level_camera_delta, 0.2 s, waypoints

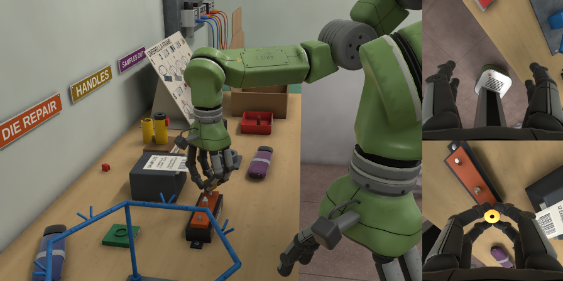R -14 450 801, 0 100 0, -74 0 68, 2, tips 19 -10 145, 18 8 145, -18 8 145, -18 -8 146. L 141 344 343, -10 100 1, -62 -7 78, 126, tips 18 74 147, 18 -74 147, -18 -74 147, -18 74 147. Base. Camera 522, -1 40 92, 100 3 0

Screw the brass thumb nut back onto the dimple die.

R500500500500500500498t500504498i500493497m500494498r500508497 L500500500 B500500500
